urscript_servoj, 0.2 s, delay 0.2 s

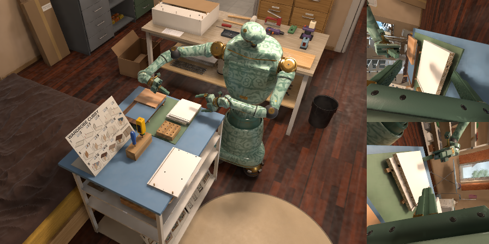R joints 56 78 -65 56 -68 126 110, 406 -482 149, 5 93 -35, 3 35 94, 0. L joints 59 2 -82 94 68 -38 88, 359 -251 101, -2 -91 -42, 4 42 -91, 110. Torso joints 270. Base. Camera 1967 382 1562, -65 -31 -69, -43 90 0
servoj([0.9809, 1.3530, -1.1403, 0.9858, -1.1934, 2.1946, 1.9142]) # right
rq_move(255) # right
servoj([1.0245, 0.0359, -1.4314, 1.6323, 1.1815, -0.6576, 1.5286]) # left
rq_move(0) # left
set_torso([0.270])
set_base([0.000, 0.000, 0.0000])

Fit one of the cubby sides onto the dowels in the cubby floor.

servoj([1.0076, -0.0416, -1.4479, 1.5209, 1.1773, -0.6178, 1.4775]) # left
set_base([0.000, 0.000, 0.0004])
